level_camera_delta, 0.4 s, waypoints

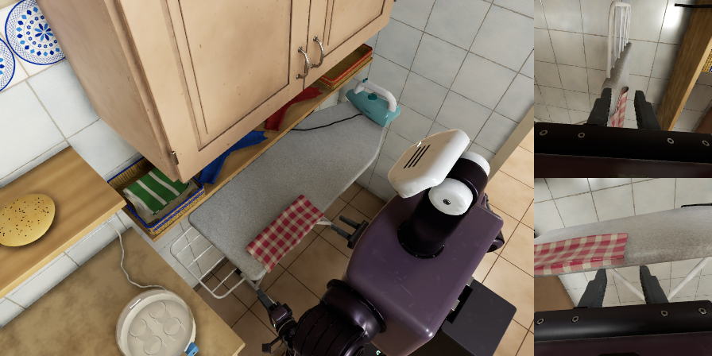R 251 1252 686, -76 13 63, 64 8 76, 44. L -40 1239 408, -60 14 79, -10 -99 10, 30. Base. Camera 2140, -1 81 58, 100 2 0

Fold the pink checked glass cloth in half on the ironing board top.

R495503498463508533506 L495502490500500501504 B500500500
